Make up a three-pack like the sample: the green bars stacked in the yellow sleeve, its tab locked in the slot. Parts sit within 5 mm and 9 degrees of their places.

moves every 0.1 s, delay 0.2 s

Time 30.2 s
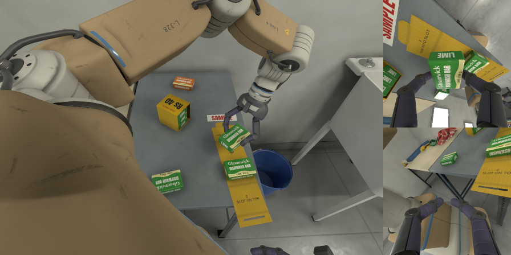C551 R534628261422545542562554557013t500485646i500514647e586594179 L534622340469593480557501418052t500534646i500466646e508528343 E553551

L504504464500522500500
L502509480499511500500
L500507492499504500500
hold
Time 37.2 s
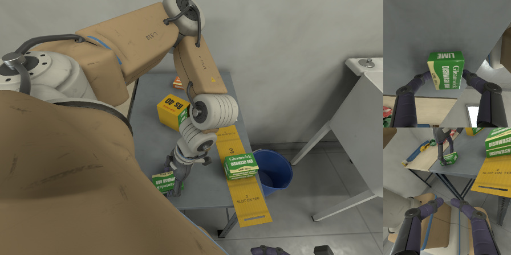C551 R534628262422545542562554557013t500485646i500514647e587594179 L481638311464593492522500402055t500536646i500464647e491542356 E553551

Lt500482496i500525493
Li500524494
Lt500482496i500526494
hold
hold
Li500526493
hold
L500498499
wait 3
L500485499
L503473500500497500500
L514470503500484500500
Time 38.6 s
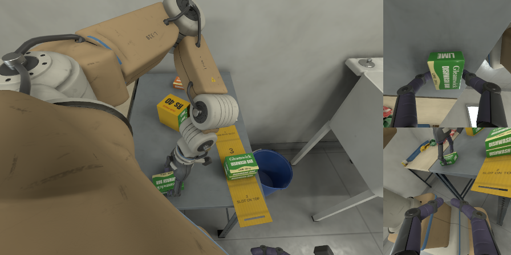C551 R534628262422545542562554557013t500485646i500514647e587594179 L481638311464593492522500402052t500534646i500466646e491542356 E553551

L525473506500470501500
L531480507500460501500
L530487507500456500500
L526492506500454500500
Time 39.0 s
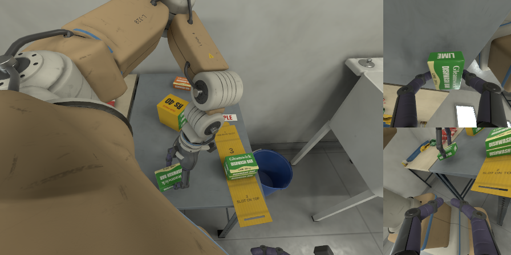C551 R534628262422545542562554557013t500485646i500514647e587594179 L487627312466593485543501410052t500534646i500466646e485533359 E553551

L524493506500453500500e468501507
L523493505501454500500e472500505
L523492505501453500500e472501504
L521492504500454500500e473502503
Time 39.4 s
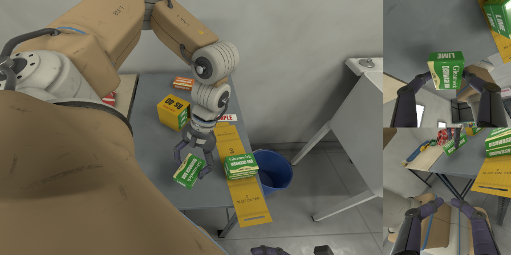C551 R534628262422545542562554557013t500485646i500514647e587594179 L499623314483593467590501456052t500534646i500466646e471532363 E553551

L521492503500454500500
L521493503501453500500
L521493503501453500500
L523492503500453500500
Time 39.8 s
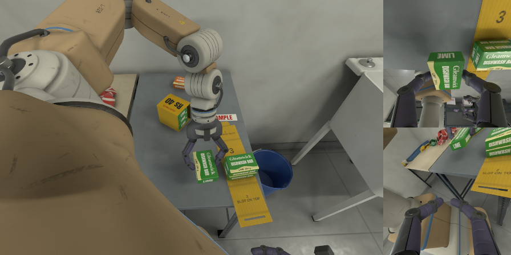C551 R534628262422545542562554557013t500485646i500514647e587594179 L509621316508593464597501523052t500534646i500466646e460533364 E553551

L523492502500453500500
L525491502500454500500e524495499
L527491502500454500500e539488496
L530491503500455500500
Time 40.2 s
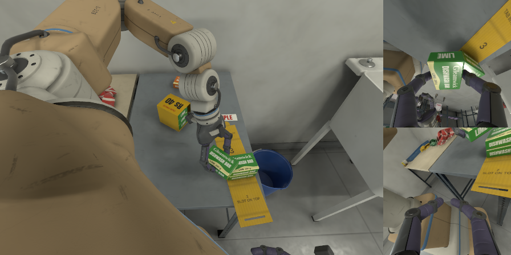C551 R534628262422545542562554557013t500485646i500514647e587594179 L520618319529593478560501580052t500534646i500466646e459534364 E553551

L531493504500458500500
L524499502500471500500
L514506501500484499500
L505505500500493499500
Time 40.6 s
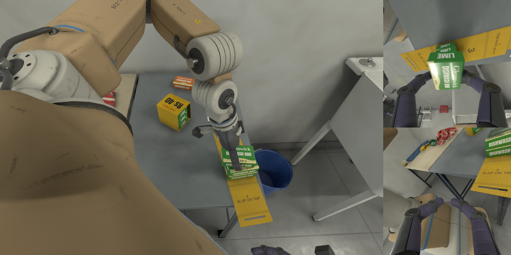C551 R534627262422545542562554556013t500485646i500514647e587594179 L532615321536593500499501600052t500534646i500466646e478528361 E553551

hold
L499499499
hold
L499499499
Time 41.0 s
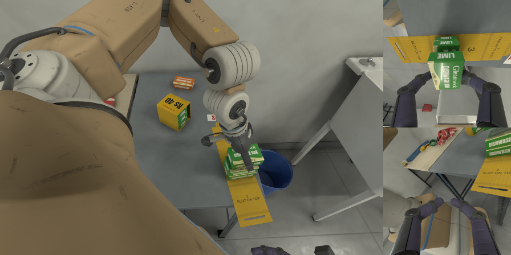C551 R534627262422545542562554557013t500485646i500514647e587594179 L536617322537593505485501599052t500534646i500466646e484529359 E553551

L499505499
L499512498501499500500
L499512499
L499509499500500500500
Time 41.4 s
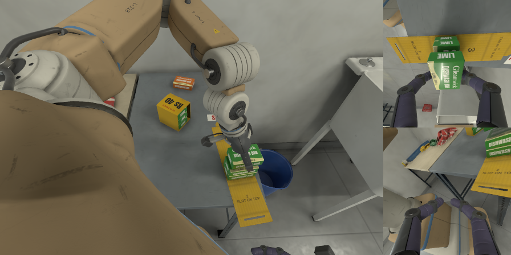C551 R534627262422545542562554557013t500485646i500514647e587594179 L536618322537593505485501599052t500534646i500466646e484530359 E553551

hold
L499500499
hold
hold
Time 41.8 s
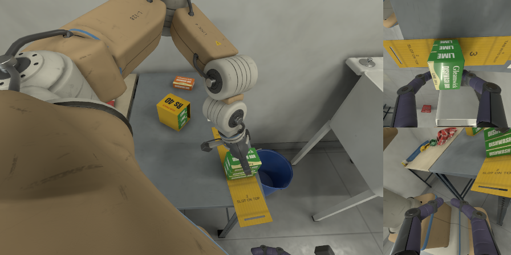C551 R534627262422545542562554557013t500485646i500514647e587594179 L536623322536593505484501599052t500534646i500466646e485534359 E553551

Lt500483496i500523494
Lt500490500i500517498
Lt500508504i500498503
Lt500528504i500477504
Lt500536500i500467501
Lt500529497i500465497
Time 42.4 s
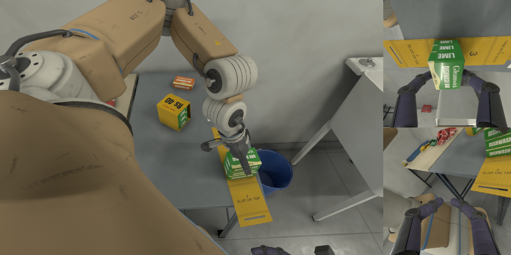C551 R534627262422545542562554557013t500485646i500514647e587594179 L536623322537593505484500599057t500538649i500465648e485534359 E553551

Lt500515496
Lt500507498
Lt500504499
Lt500501499i500500499
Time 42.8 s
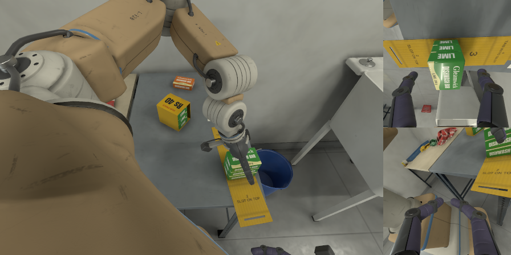C551 R534627262422545542562554557013t500485646i500514647e587594179 L536623322537593505484501599126t500572647i500429647e485534359 E553551

R501501501500501499500 L500492498t500488500i500512500
R502505503500502497500 L500481498
R503507505501503496500 L505478492503509501500t500488500i500512500
R504509507501504495500 L512482483509522502500t500492499i500509499e524481487
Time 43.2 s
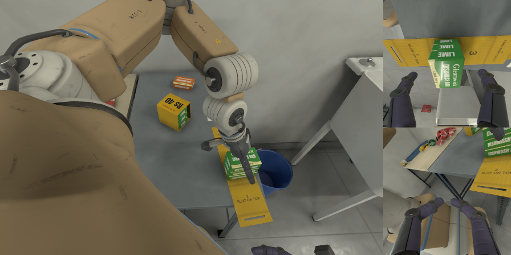C551 R535628262422546543563554556013t500485646i500514647e587594179 L537621322537593505484500599118t500568647i500433647e485533359 E553551

R506511508501505493500 L516489478513532502500t500494500i500504500e532485482
R507513509501507490500 L515495479515537502500t500495500i500504500
R506514510501508489500 L512499482515538502500t500503501i500506501
R505514511501508488500 L511500483515540502500t500497501i500516500
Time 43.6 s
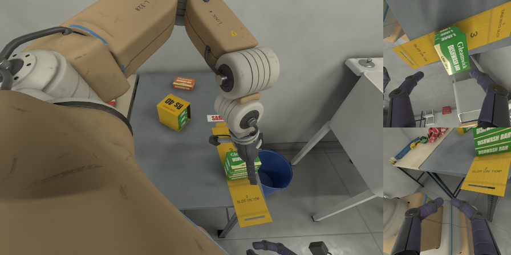C551 R537634266430552548571547552013t500485646i500514647e585595179 L542616315536593506518487597097t500557646i500444647e493526354 E553551

R506514511501508488500 L512501483516540502500t500499500i500501500
R506513511502507489500 L512503483516539502500t500492500i500507500e520498484
R505511509501506491500 L511507483515538502500t500499499i500492500e519501484
R504509507500505493500 L511511484515538502500
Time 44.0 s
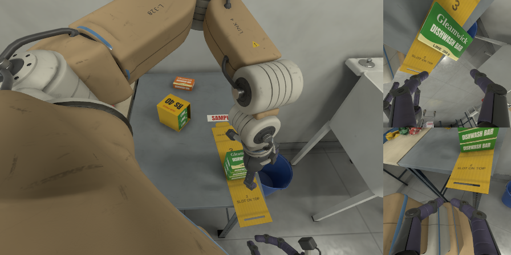C551 R540640271445562556583534544013t500485646i500514647e583597178 L547617308536593506569469566087t500555647i500452647e502526348 E553551

R503508506501504495500 L508518488512531501500
R503507505501503496500 L504524493508520501500i500497499
R501504504 L500525497504509500500
L499523499
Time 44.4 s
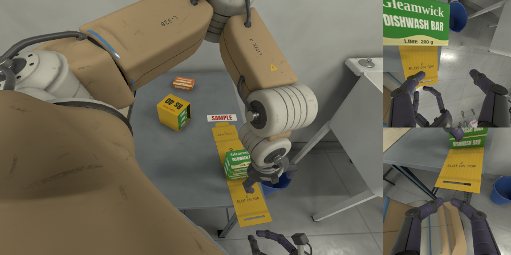C551 R543645274454566560588526539013t500485646i500514647e580599178 L551623303537593506591463519092t500555646i500446647e510528342 E553551

L498515500
hold
hold
hold
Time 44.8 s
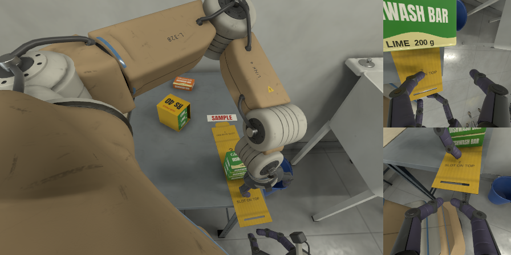C551 R543646275456566560589524538013t500485646i500514647e579600178 L551632302537593506592463514093t500555646i500446646e511536341 E553551

hold
hold
R499499500
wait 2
L499500499
L499504500
R499499501 L499508500499501500500
R498499509 L499508500
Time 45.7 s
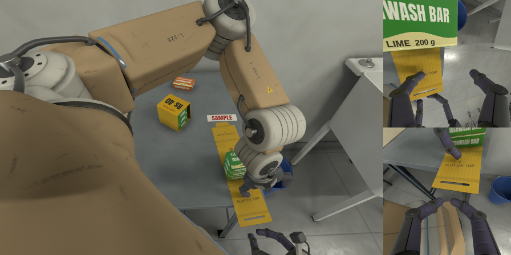C551 R543646275456566561589524538013t500485646i500514647e579600178 L551632302537593506592462514093t500555646i500446646e511537341 E553551

R497499517 L499506500
R497494516
R499488509
R500486504 Li500498501
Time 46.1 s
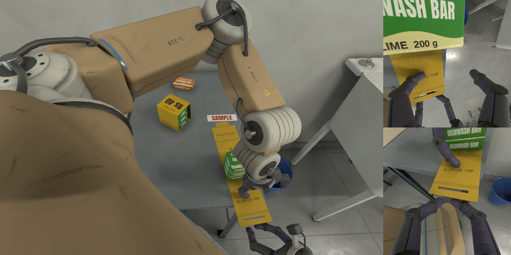C551 R542646280456566560589524539013t500485646i500514647e579600182 L551635302536593505592463514091t500555646i500447646e511539342 E553551

R500486502
R499486501500500499500 Li500497502
R499487500
R499489502
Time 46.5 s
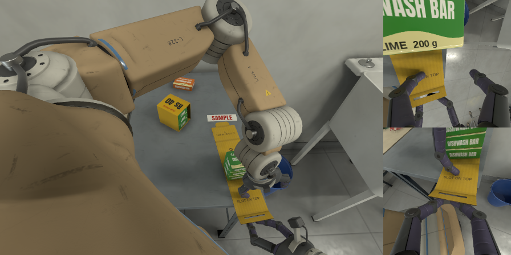C551 R542641281456566560589524538013t500484646i500514647e580599185 L551635302536593505592464514091t500555646i500447646e511539342 E553551

R499490504 Li500496501
R498491506
R498492508
R497493509
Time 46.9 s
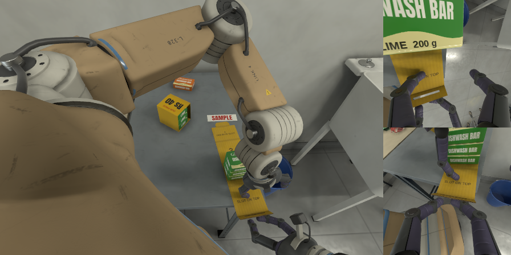C551 R542637282456567560589524538014t500484646i500515647e581598187 L551635303536593505592464514091t500555646i500447647e511539342 E553551

R497494510 Li500495500
R497497510i500501500
R498499510
R498501509 Li500495500
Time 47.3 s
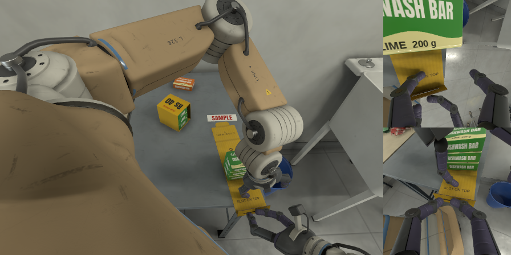C551 R542635286456567560589524538013t500484646i500514646e581597191 L552635303536593505592464514092t500555646i500447647e511539342 E553551

R497502509
R498504508i500503501
R498504507 Li500494500
R498505505
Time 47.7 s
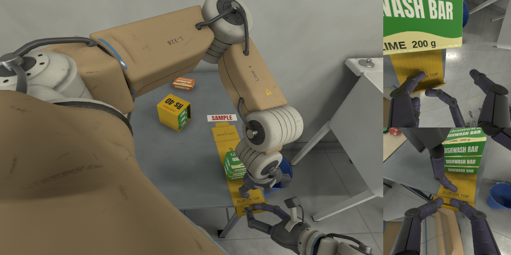C551 R541636290456567560589524539012t500484646i500513646e580597195 L552635302536593505592464514092t500555646i500446647e511539342 E553551

R499504503i500504502
R500499499
R500493494i500504502
R501492490i500504501
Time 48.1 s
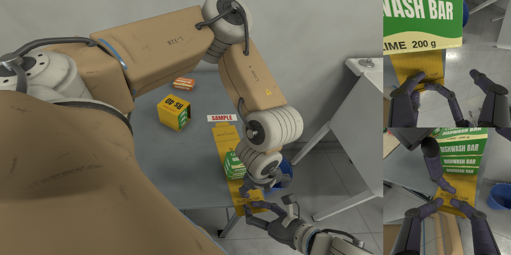C551 R541638292456567560589524538012t500484646i500514646e579597196 L552635302536593505592464514092t500555646i500446647e511539341 E553551

R501494487i500503501
R501496486 Li500493500
R501499486 Li500493499
R501503487i500501500
